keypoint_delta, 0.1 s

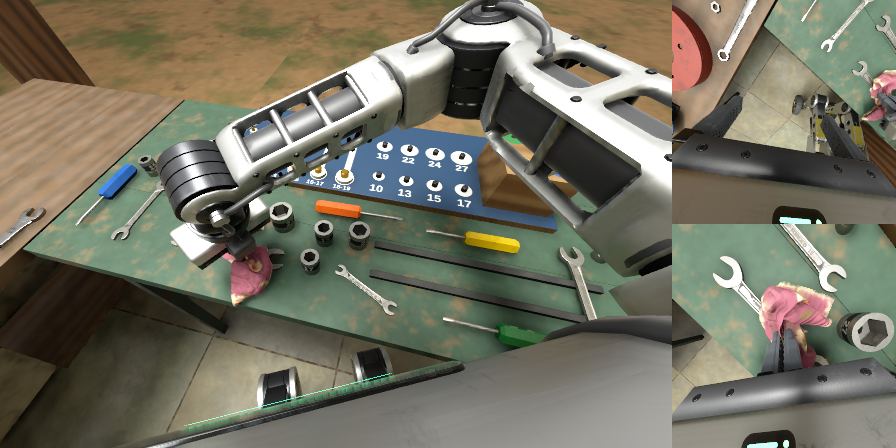R -168 366 209, -22 95 22, 70 0 71, 3. L -457 173 125, 0 100 0, 98 0 21, 110. Base. Head -12 55. Camera 388, 0 82 57, 100 0 0

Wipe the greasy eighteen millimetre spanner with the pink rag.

R465503509497500497503500503 L500500500499500501499500501 B500500500
